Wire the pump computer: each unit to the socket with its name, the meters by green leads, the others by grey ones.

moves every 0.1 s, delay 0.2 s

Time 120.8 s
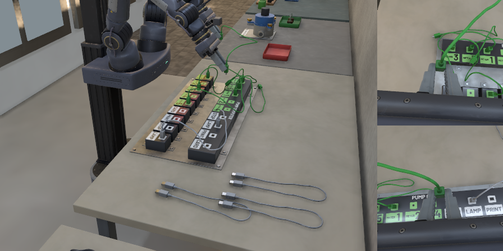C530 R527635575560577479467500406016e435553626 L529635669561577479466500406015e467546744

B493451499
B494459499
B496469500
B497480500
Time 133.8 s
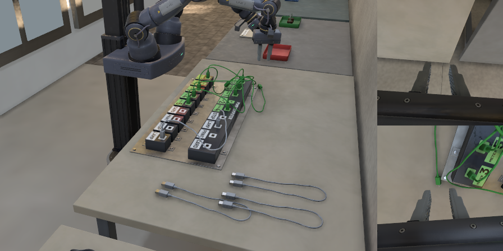C530 R577653648498599510400499496030e505584672 L597652713567569475534501594030e514558766

hold
hold
hold
R499500501
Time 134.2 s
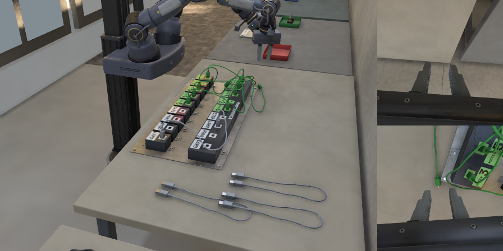C530 R576653648499599510400499496030e505584672 L596652712568569475534500594030e514558766

R499506503
R500515505
R501529509
R501541513500499500500
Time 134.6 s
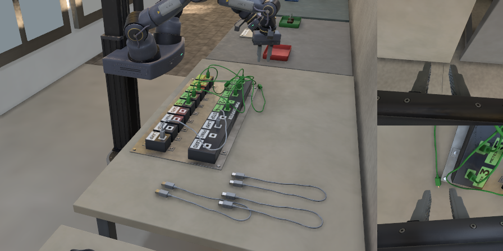C530 R576654648499599510400499496030e505584672 L596652712568569475534500594030e514558766

R501548516
R501545515500499499500
R501535511
R500523507
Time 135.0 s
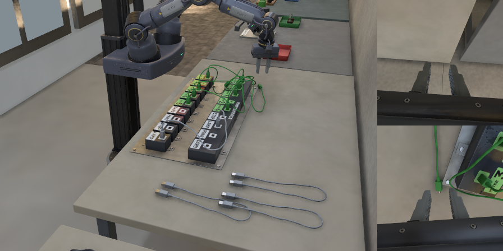C530 R577672654498599510400499495030e508588674 L596652712568569475534500594030e514558766

R500510504
hold
hold
hold
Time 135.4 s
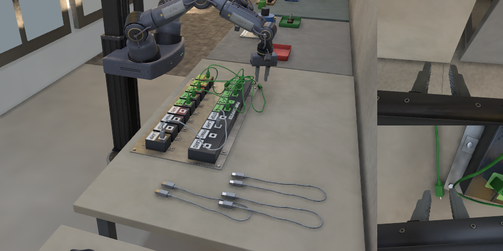C530 R578681656499599510400499495030e510592676 L596652712568569475534500594030e514558766

R499505503505499500493
R499512507510499500500
R498518507512500501500
R498518507510500501500
R499515504506500500500
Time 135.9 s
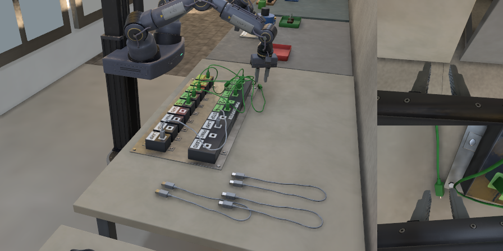C530 R578683657499599517400500494030e511594673 L596652712568569475534500594030e514558766

R499510502
R499505501
R499504501500500500477
hold
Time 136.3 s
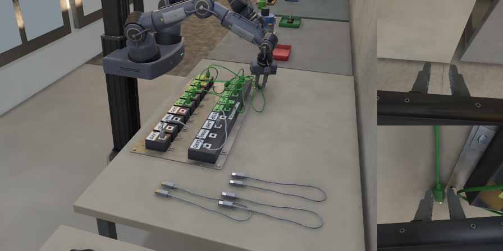C530 R578689659498596526400499494024e512600669 L596652712568569475534500594030e514558766

hold
hold
R500503502
R502498505
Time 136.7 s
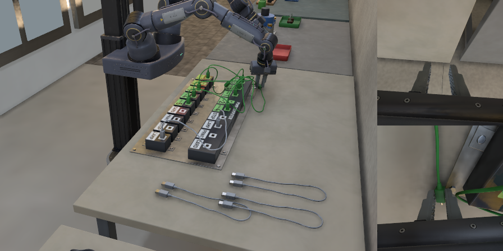C530 R577689659497596526400499494017e512600669 L596652712568569475534500594030e514558766

R506491509500501499500
R510484515500506499500
R513481519499513500500
R517488524499524500500
R520495526500534500500
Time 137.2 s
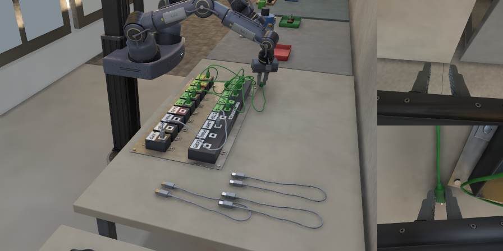C530 R579687661498596527400500495017e512599671 L597652712568569475534500594030e514558766

R521499527500539500500
R521500527500540500500
R521500527499541500500
R521500526499540499500
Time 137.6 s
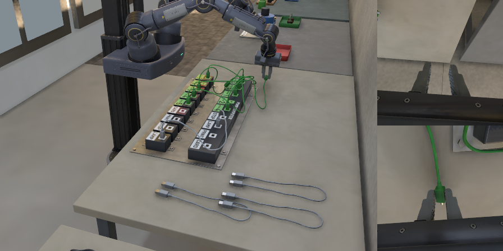C530 R588683672509597524408499539017e513596679 L596652712568569475534500594030e514558766

R520501524500536499500
R517504522500532499500
R514509518500521500500
R510514515500509500500
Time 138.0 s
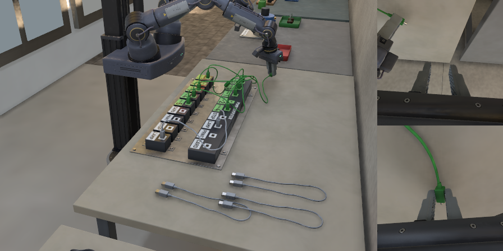C530 R597684683521597515443500582017e514597691 L596652712568569475534500594030e514558766

R506515510
R503511507500501500511
R501506504
hold
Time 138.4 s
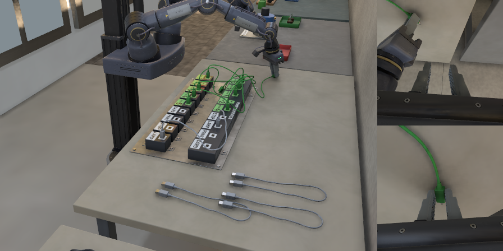C530 R602689690523597510459500591017e516604697 L596652712568569475534500594030e514558766

hold
hold
hold
R498497500501499498500
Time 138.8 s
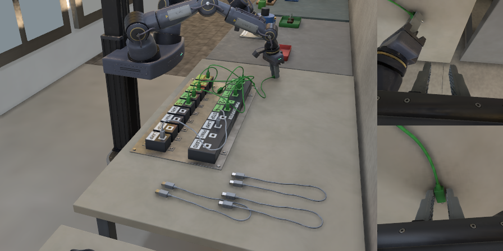C530 R602690691523597510461500592021e517606697 L596652712568569475534500594030e514558766

R498497499505499490500e494481498
R497496498508500481500
R497496498509501478500
R497497499508501480500
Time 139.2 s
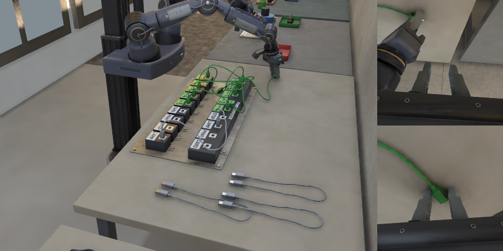C530 R602691691528595513459499591028e516602697 L597652712568569475534500594030e514558766

R499498500508500481500
R500498500508500481500
R499499499507500484500
R499500500506499487500
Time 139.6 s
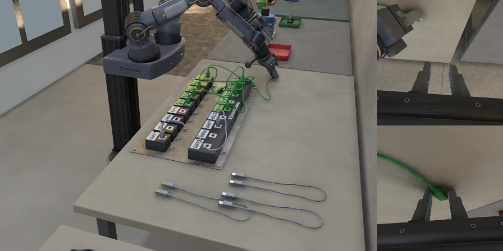C530 R602690691554581524460499592028e511591684 L596652712568569475534500594030e514558766

R499499502505499488500
R499500503505499488500
R500497501504500490500
R501497500503500494497
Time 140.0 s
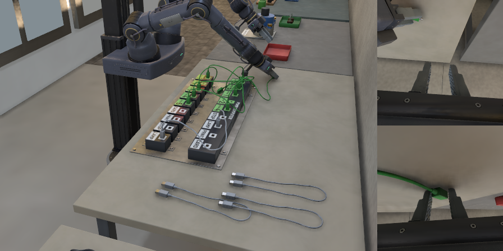C530 R602690691569566531460500592028e506599654 L596652712568569475534500594030e514558766

R501497501501500498490
R500499503500499499490
R499499502500500500490
R498500500501500500510
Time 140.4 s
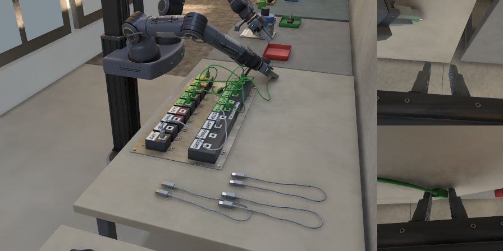C530 R602689690575558533460500592028e501612639 L596652712568569475534500594030e514558766

hold
R499499501500500500500
hold
hold
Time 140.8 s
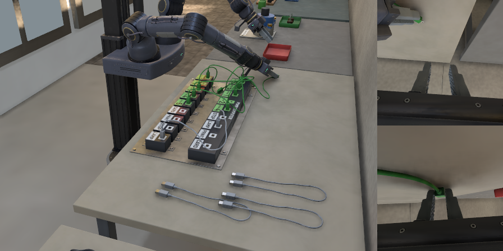C530 R602689690575558533460499592018e500613639 L596652712568569475534500594030e514558766

hold
hold
R499490500
R499480500
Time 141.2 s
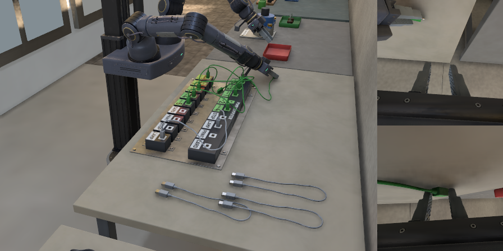C530 R602689691575558533460500592028e501612639 L596652712568569475534500594030e514558766

R500474501
R500476501
R499485501
hold
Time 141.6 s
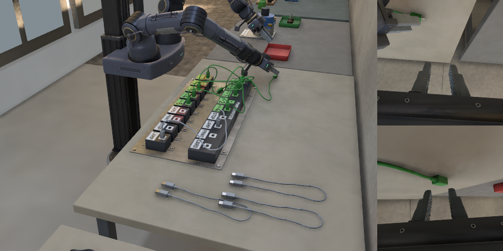C530 R602683690575558533460500592028e500605641 L596652712568569475534500594030e514558766

hold
hold
R499499500
R499500500501498500503
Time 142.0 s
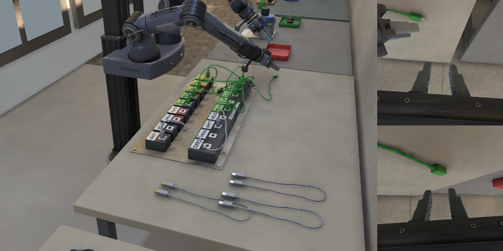C530 R602679691575558533460500592028e500601643 L596652712568569475534500594030e514558766

R500502502505491499500
R501503504508482498500
R501507504506472498500
R499511504501465498500
R497515502495467499500
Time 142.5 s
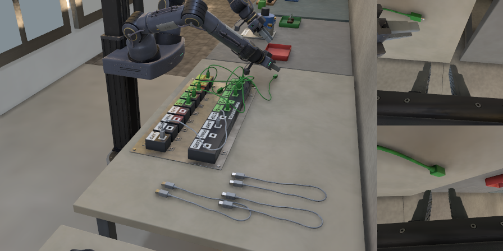C530 R603680691570554545449495586031e501601645 L596652712568569475534500594030e514558766

R497516501492474499500
R498513501494485499500
R498511501
R498506501
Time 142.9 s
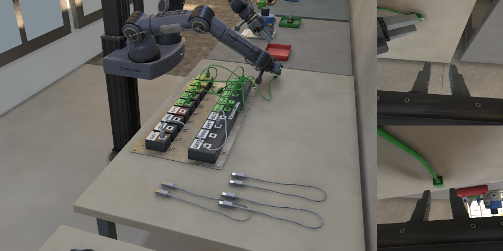C530 R603686691546556569417499556031e509611653 L596652712568569475534500594030e514558766

R499502500500500500470
hold
hold
R499499501
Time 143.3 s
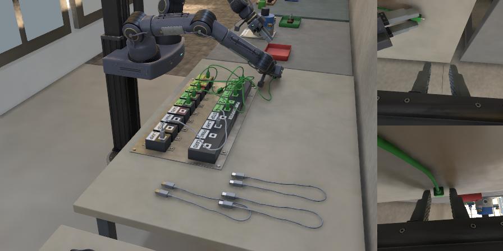C530 R602689692542558570414500552031e511614654 L596652712568569475534500594030e514558766

hold
hold
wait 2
R499488501501500499500
R498474501503500498500
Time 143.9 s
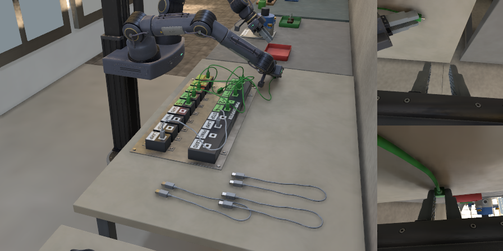C530 R602689692542558570414500551015e511614655 L596652712568569475534500594030e514558766

R497454500505500497500
R496440500508500496500
R494429499510500494500
R491431495511499494500
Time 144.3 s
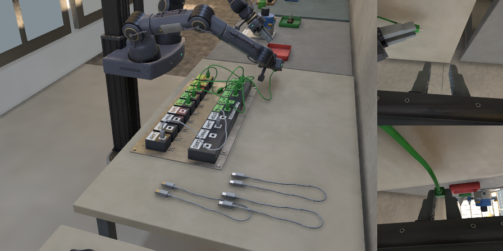C530 R602676692544553573414500552015e508609653 L596652712568569475534500594030e514558766

R487431487513497493500
R483432480514495493500
R481434474514494493500
R479433472514494493500
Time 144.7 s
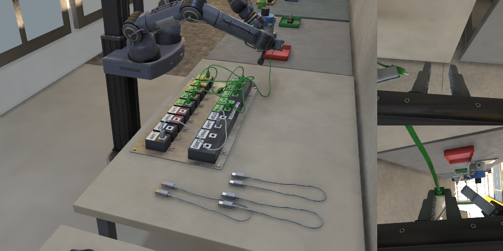C530 R598648688546536581413499550015e500596646 L596652712568569475534500594030e514558766

R478434472514494493500
R479435473514494493500
R479434472514494493500
R478435473514494493500
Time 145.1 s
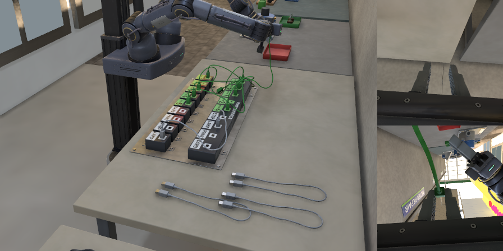C530 R590620676541514590409499542015e492592639 L596652712568569475534500594030e514558766

R478435474514496493500
R477433474515498493500
R476432475515501493500
R475431476514504493500
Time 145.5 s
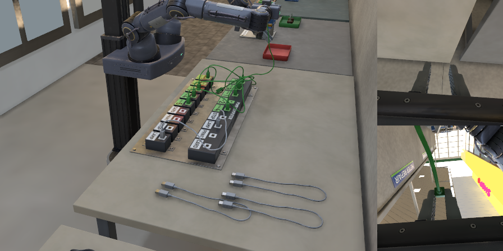C530 R581594664536493593407500536015e486591634 L596652712568569475534500594030e514558766

R476433478513505494500
R476433479514504494500
R478431482514505494500
R482432488512506494500
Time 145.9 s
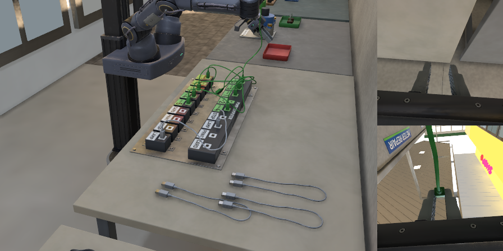C530 R571566654539471588409500540015e477584631 L596652712568569475534500594030e514558766

R486431499510506494500
R491430507509506495500
R494429513509507495500
R497436515508507496500
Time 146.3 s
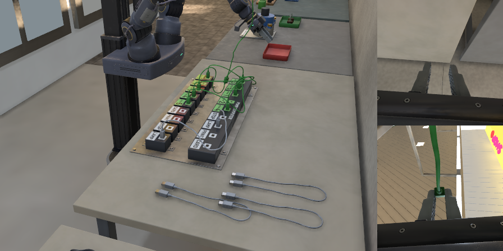C530 R565537650542454578412500547015e468577632 L596652712568569475534500594030e514558766

R503455518505505497500
R511480519
R520507520499500501500
R524523522497499502500
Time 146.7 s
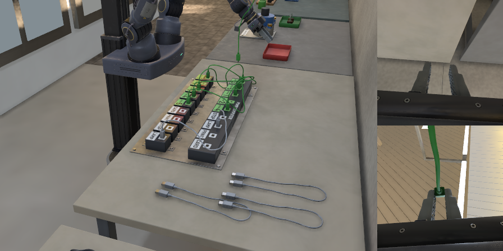C530 R564515655545446571416500554015e466570637 L596652712568569475534500594030e514558766

R526531524496498502500
R526531524496498502500
R526531524495497503500
R525531523495498503500
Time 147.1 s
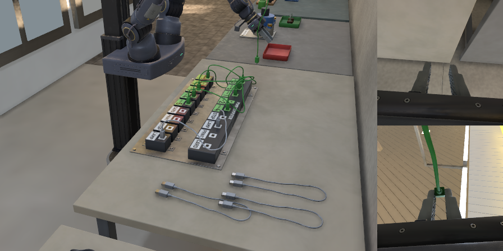C530 R575524665545449573415500552015e473572639 L596652712568569475534500594030e514558766

R525532523495498503500
R524534522495498503500
R520540518492498505500
R512545514489498506500
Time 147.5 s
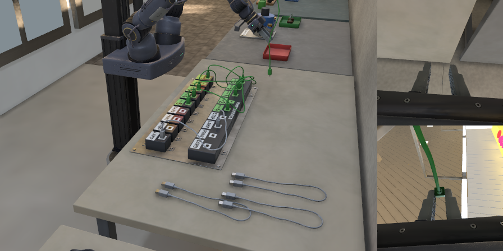C530 R586537674545456578413500550015e483578642 L596652712568569475534500594030e514558766

R497546513487497507500e498497500
R481543514488495506500e485488496
R463532516490493505500e474482493
R450527520491490504500
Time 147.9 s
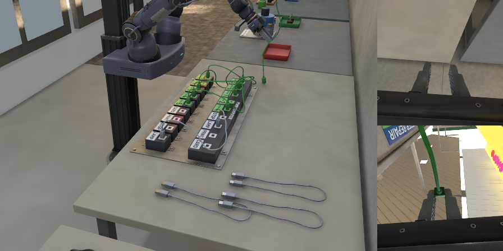C530 R589556680545472585411500546015e487580643 L596652712568569475534500594030e514558766

R444521523492488503500
R443520524492488503500
R443523524492487503500
R444526523491486502500
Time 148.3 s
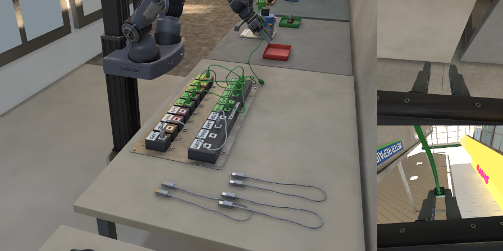C530 R570567687534485593406500534015e473572641 L596652712568569475534500594030e514558766

R449530521491486501500
R451533520491486501500
R452536518491486501500
R453537515491486501500 L499499501500500500503
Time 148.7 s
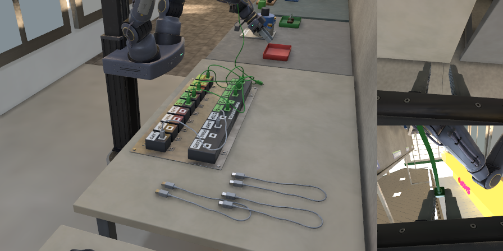C530 R548579696516497599401500517015e462565641 L596652712568569475534500594030e514558766

R456540506493489501500
R462541495495494501500 L497500498500500500531
R466543485 L488504490
R469543477499501500500 L477508479500500499523
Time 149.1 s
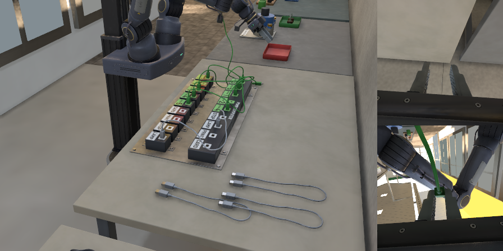C530 R529595700500508600400500500015e456562642 L596652712567569475534500594040e514558766

R475537470500507500500 L465513468500499499500
R481531464500514500500 L456516459
R486523461499520500500 L452518455500499499500
R490518460499523500500 L454518457
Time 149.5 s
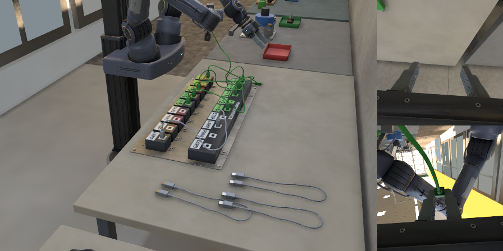C530 R518612689506508599400499506015e451563639 L586656702568569476534500594070e511559760

R493513468499519500500 L464514467
R496509479500513500500 L476509479
R498504491500507500500 L488504490499499500500
hold
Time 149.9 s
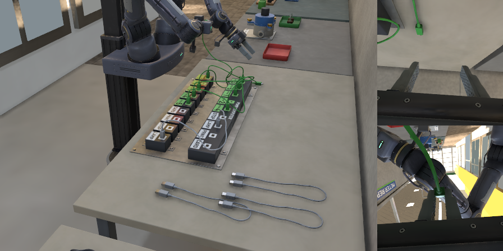C530 R514619675532509594405500532015e441561640 L571662687569568476533499594070e506563746

R500499501
hold
L501500500500501500460
L505507494500501498500
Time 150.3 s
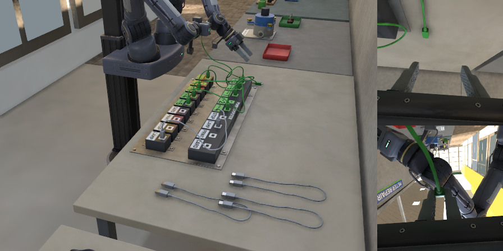C530 R514620672537509592407500538015e440560640 L568663684569568476532500595070e505564743

L510516486499500497500
L515525478498500496500
L518529474497501494500
L517530475498501494500
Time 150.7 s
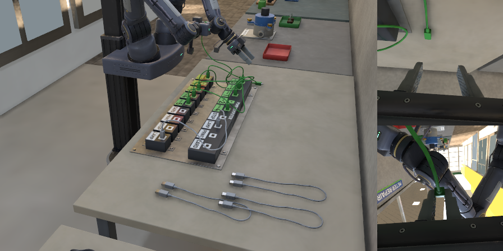C530 R514620672537509592407500538015e440560640 L571668679571566476532500595050e506567739

L515531478498501494500
L510530487498500495500
L504528496498500497500
L500521500499501498500
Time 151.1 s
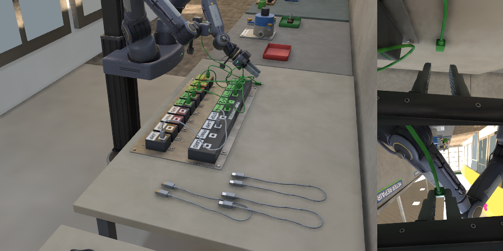C530 R514620672537509592407500537015e440560640 L578681669576560473533499594030e510581727

L499512501
L500505501
L500502501499500500470
hold
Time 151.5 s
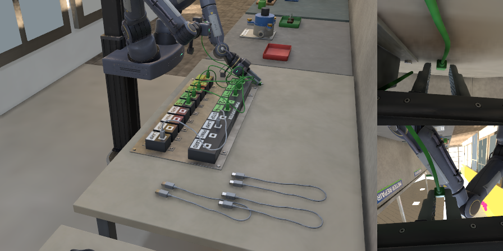C530 R514620673537509592407500537015e440560640 L579689669577557472534500594030e512589722

hold
hold
hold
hold
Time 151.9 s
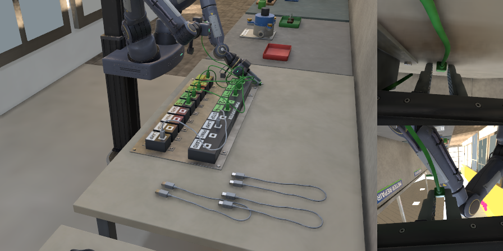C530 R514620672537509592407500537015e440560640 L579689669577557472534500594018e512590722

R499500501499500500500 L499498502500499500500
R500501499496500498500 L499492502497497501500
R502502495491500496500 L498484503493494503500
R504504490484500493500 L496474506485487506500
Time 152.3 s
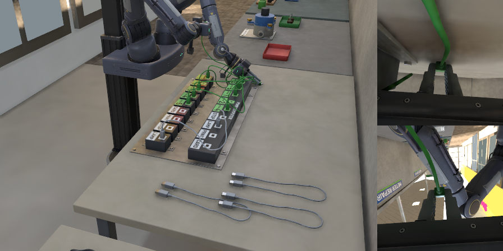C530 R514620672537510592407500537015e440560640 L579689669577557473533501594015e512590722

R506506485478500491500 L493468508478480509500
R508507480472499489500 L492465510473475511500
R510508476469498488500 L491465510470473512500
R510509475468497487500 L492466510469473511500
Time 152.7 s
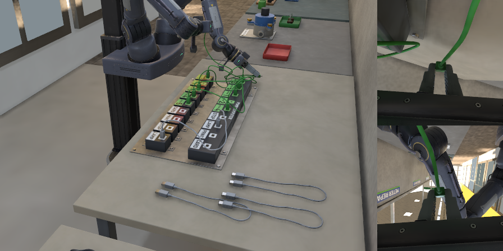C530 R516622667539528588408519535015e439558643 L577678671577558475511526596015e512583727

R510509474469496488500 L492467509470474510500
R510508472469495488500 L492467509470474511500
R511507472469494489500 L491468509471475511500
R511507472469493490500 L491469509471475511500
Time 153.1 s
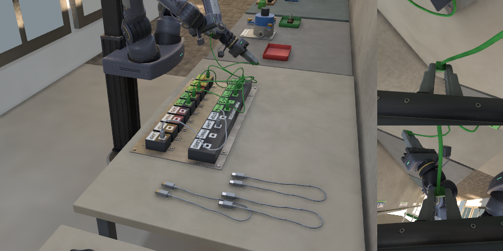C530 R521626656543556571413548515015e436555648 L573664674577560479471563572015e511573736

R511506471468492490500 L489471511471474511500
R511507470469490491500 L485475515471473512500
R511506469469489492500 L481478519471472513500
R511506469470489493500 L477482522472472514500
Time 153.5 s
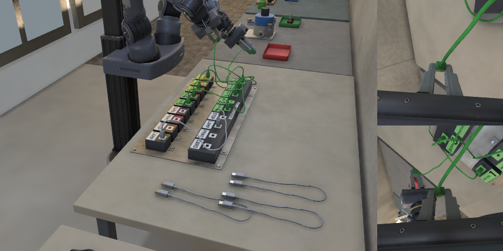C530 R526629643547576546422560481015e435554651 L569652678575563481441577525015e510565746

R511505469470488494500 L475484524473472515500
R511505469470487495500 L474486525474472515500
R512505468469486496500 L474485525474471516500
R512504468470485497500 L474485525474470515500
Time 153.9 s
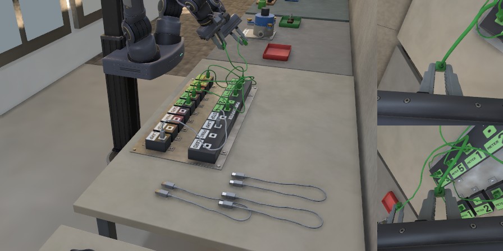C530 R531632630549585520435551444015e436553651 L560645687569570483428562469015e506557756

R512504467470484498500 L474485525474470515500
R511503469471484499500 L475486523476470515500
R510503472474486499500 L477487522477472515500
R507501480481490499500 L482490517483478511500
